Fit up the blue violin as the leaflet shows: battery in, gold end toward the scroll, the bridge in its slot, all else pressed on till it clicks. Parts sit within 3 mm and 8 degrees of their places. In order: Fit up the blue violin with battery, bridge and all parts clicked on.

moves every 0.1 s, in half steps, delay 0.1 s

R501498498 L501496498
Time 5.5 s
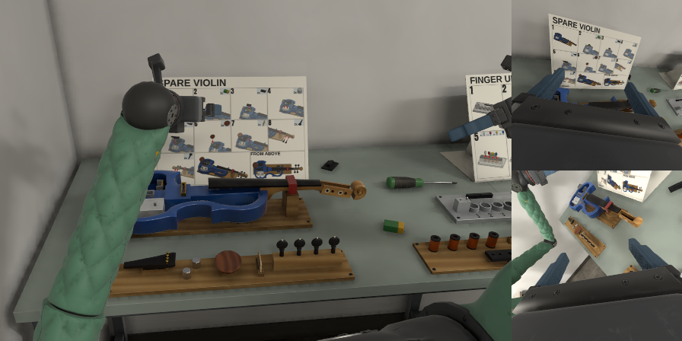C528 R595591459417554517540534585110e700668425 L467589485517536592598494484110e425664359

R501494498 L501492498
R501484498e496488500 L501484498e505488504
R501468498e496474498 L501470498e504474502
R502454496e496460498 L502454496e503460503
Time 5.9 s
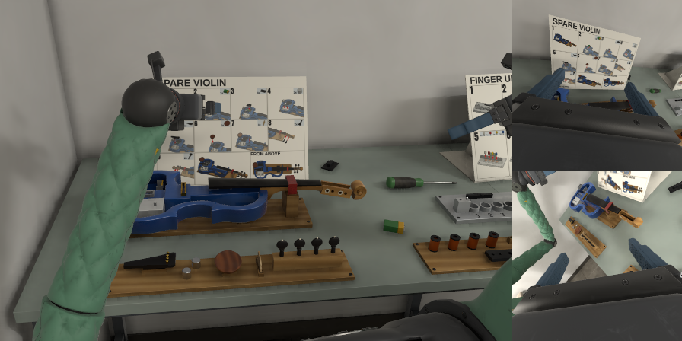C528 R595589459417554517540534585110e700667426 L467587485517536592598494484110e425663359

R502444496e496452505 L502444496e503452508
R502444496e495452506 L502442496e502452510
R501448498e496454505 L501446498e503454508
R501454498e497460501 L501454498e505460504
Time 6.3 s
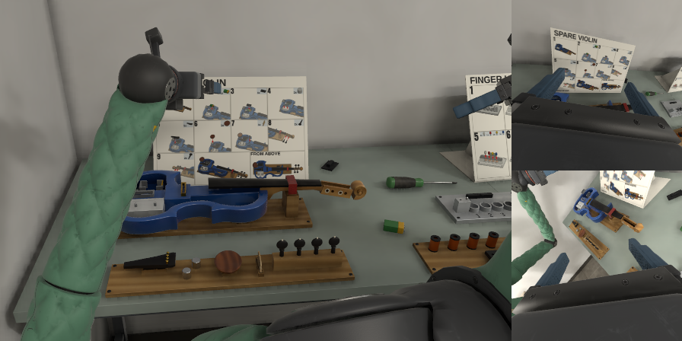C528 R595578459417554517540534585110e700657427 L467576485517536592598494484110e425653360

R501454498e496460498 L501456498e505460504
R501450498e496458500 L501452498e505456504
R502454496e496458498 L502452496e503456503
R502454496e498460499 L502452496e505458504
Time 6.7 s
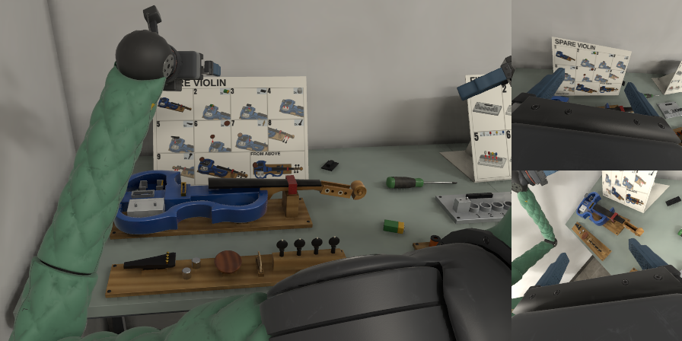C528 R595569459417554517540534585110e700648427 L467567485517536592598494484110e425644360

R501456498e496460498 L501454498e505460504
R501454498e496460500 L501454498e505458504
R501456498e496462498 L501456498e504460502
R501462498e496466494 L501462498e505464498
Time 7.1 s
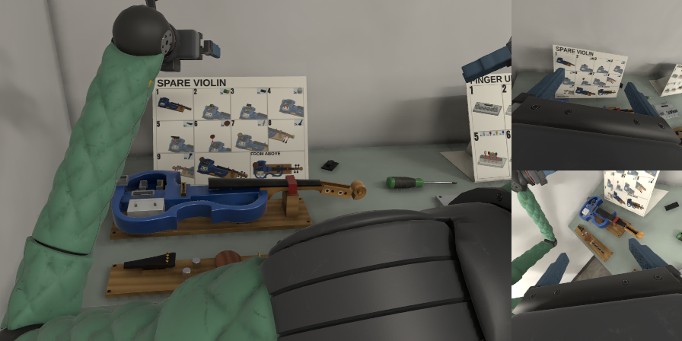C528 R595560459417554517540534585110e700639427 L467558485517536592598494484110e425635360

R501474498e498478490 L501476498e506476496
Le506492501
L502496496
R501498498
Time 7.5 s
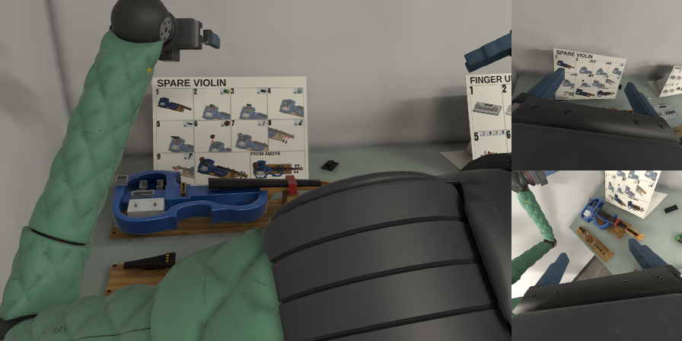C528 R595556459417554517540534585110e700633425 L467555485517536592598494484110e425629359

hold
hold
R496528505502498492500
R491562514502496481500
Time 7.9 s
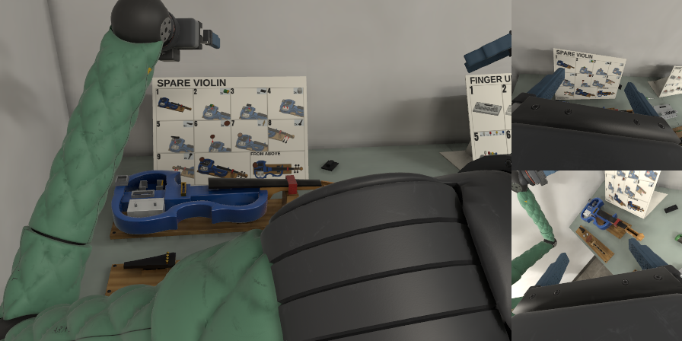C528 R595557459418554517540534585110e700634425 L467554485517536592598494484110e425630359

R489590524504494473500e512510484
R490602526503494470460
R487610527503492469460
R489610528502492468460
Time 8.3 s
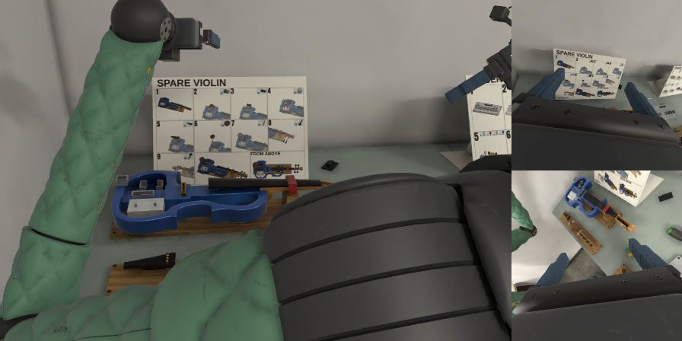C528 R592576465428568515542524587109e703635422 L467554485517536592598494484110e425629359

R489606528502492468460e501502498
R488608530502492468465e493504501
R487604527501490470500e497496507
R489604528501490470500e518468517
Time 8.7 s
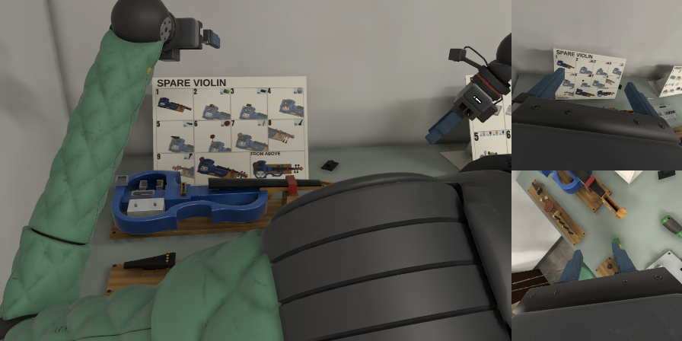C528 R589599471445582512540514590044e705635421 L467554485517536592598494484110e425629359

R489606528502490468500e514466522
R491602529501490470500
R488602525499490473500
R488602525499492478500
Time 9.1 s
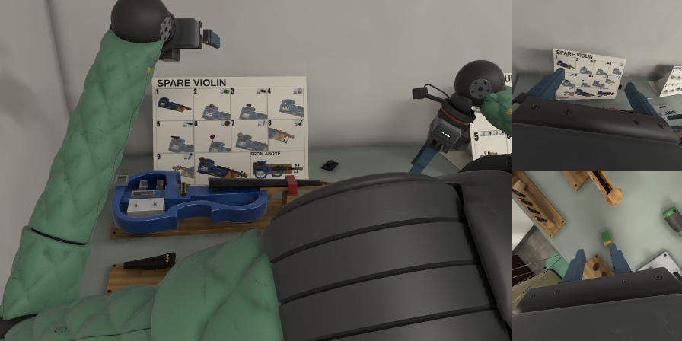C528 R587622477463593508535506593043e707630424 L467554485517536592598494484110e425629359

R491600524499492478500
R494592522498492475500e465512513
R498570514499492478500e468506516
R499546506499494482500e483488523
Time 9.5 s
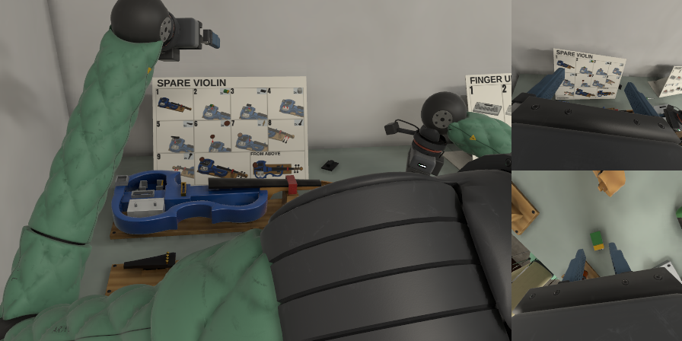C528 R585643482479598504530502595043e702632425 L467554485517536592598494484110e425629359

R502524501500496487500e497474525
R503510499500496491500e499474522
R503506497e497486512
R503504499
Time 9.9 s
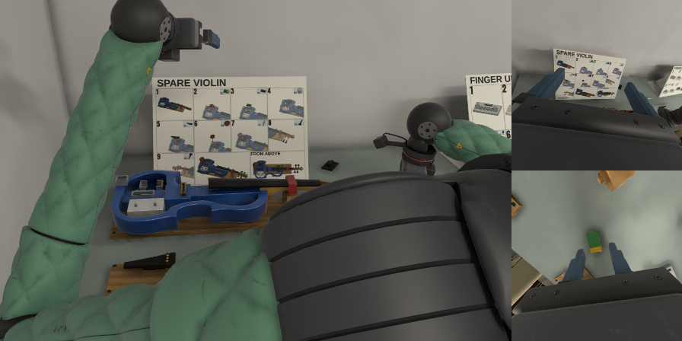C528 R585648483488599504527500596043e701628429 L467554485517536592598494484110e425629359

R501504498
R501504498
hold
hold
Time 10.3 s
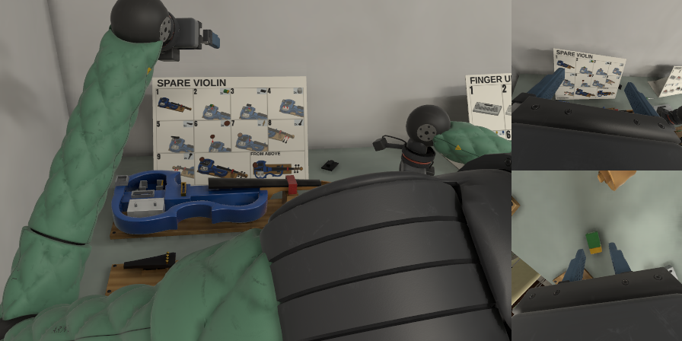C528 R585649483488599504527500596043e702628429 L467554485517536592598494484110e425629359

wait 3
R503496499
R503494497
hold
hold
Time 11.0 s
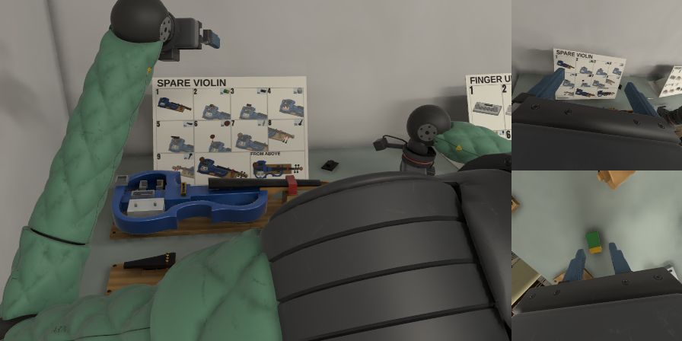C528 R585649483488599504527500596043e702628429 L467554485517536592598494484110e425629359

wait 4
R495518496499500497500
R491538491
R491542491
R495530496
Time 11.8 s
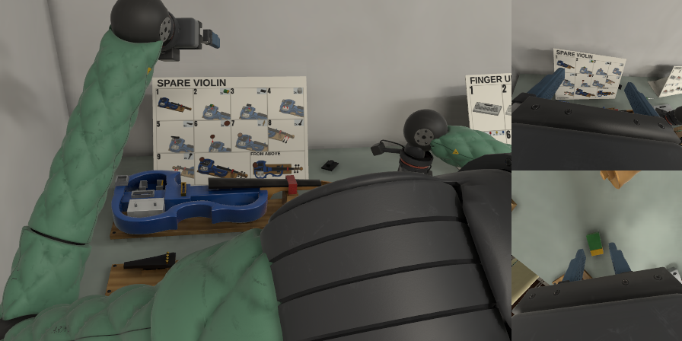C528 R584653482489599503527500596043e701629429 L467554485517536592598494484110e425629359

R499520497
R502516496
hold
R501500498
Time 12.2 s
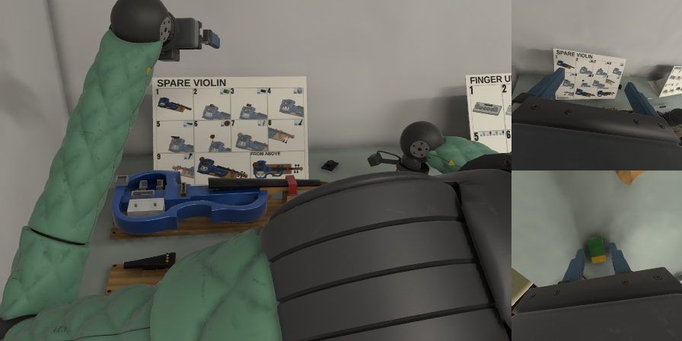C528 R583659482489599503527500596043e701631427 L467554485517536592598494484110e425629359

hold
R500498500500500500460
R503498499500500500460
R503498499500500500460
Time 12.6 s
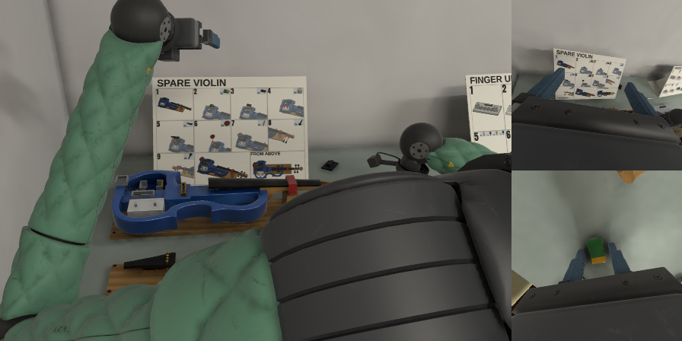C528 R583659482489599503527500596031e701631427 L467554485517536592598494484110e425629359

R501498498500500500474
R501498498
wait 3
R503466499500498500500
R501432498
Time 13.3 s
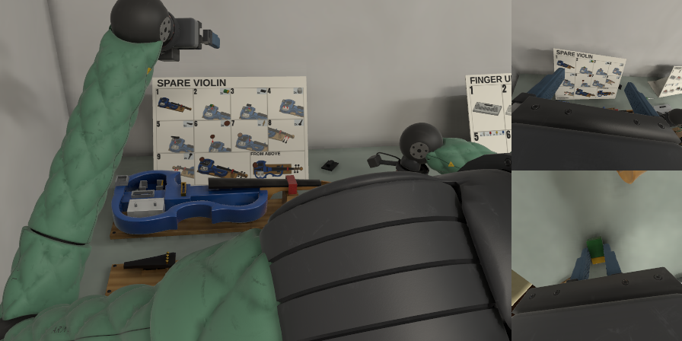C528 R583659482489599503527500596025e701631427 L467554485517536592598494484110e425629359

R500402500e495456540
R496392500499498502500e496438551
R483386508499496502500
R466394515500496500500e462438564
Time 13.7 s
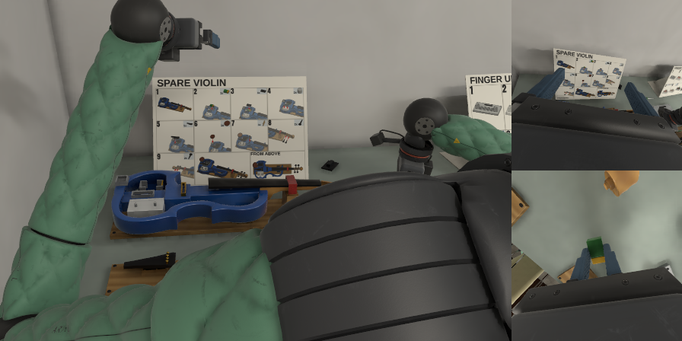C528 R583642482489599503526500597025e701622434 L467554485517536592598494484110e425629359

R442414526500496500500e450418576
R423432537500496500500e439408580
R408460541e427418572
R402478545500498500500e411446560
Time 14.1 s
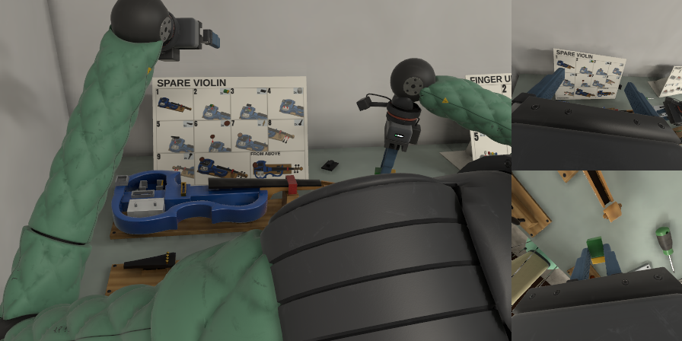C528 R572625487489599502523500597025e693607448 L467554485517536592598494484110e425629359

R399490546501496503500
R399496546501496503500
R399498548
R403498548502498501500
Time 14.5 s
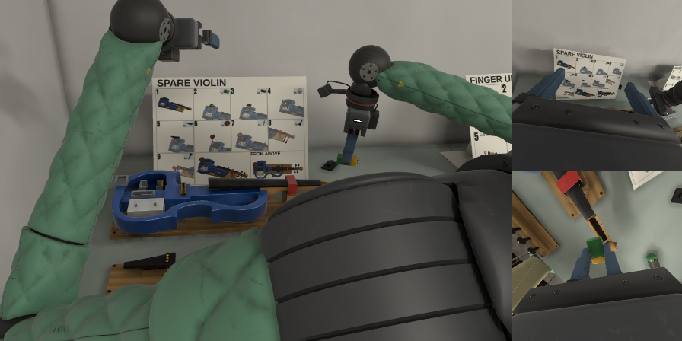C528 R551622497488599501520501598025e674599458 L467555485517536592598494484110e425629359

R401498547502496501500
R401496547
R401498547502498501500
R404498546502498501500
